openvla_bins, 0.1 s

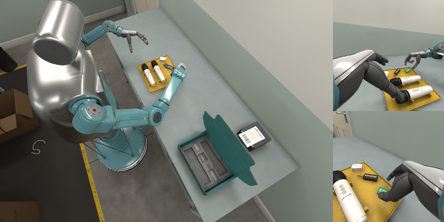R 57 -267 1136, -37 8 92, 68 -66 33, 29, tips 15 17 125, 15 77 126, 6 44 74. L -184 -428 1113, 47 85 25, -87 50 -5, 96, tips 15 12 123, 21 -106 124, 4 -106 125. Base. Camera 939, -3 -47 -88

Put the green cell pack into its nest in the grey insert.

128 131 132 128 128 128 77 128 128 128 128 128 128 128 128 128 128 128 128 128 128 128 255 128 128 128 128 128 128 128 128 128 128 128 128
